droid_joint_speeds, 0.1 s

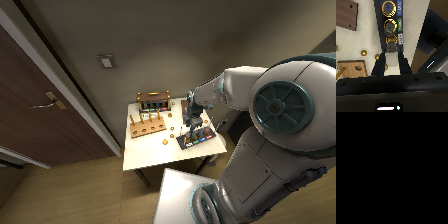R joints -28 5 -7 131 1 45 76, 376 123 162, -1 0 -100, -83 -56 1, 27. Torso joints 503. Base. Head 13 48. Camera 1 168 693, 65 15 -74, 22 -98 0

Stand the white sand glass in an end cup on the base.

[0.01, 0.13, 0.01, 0.10, 0.02, -0.23, -0.01, 0.77, 0.000, 0.000, 0.000, 0.00, 0.00, 0.00]
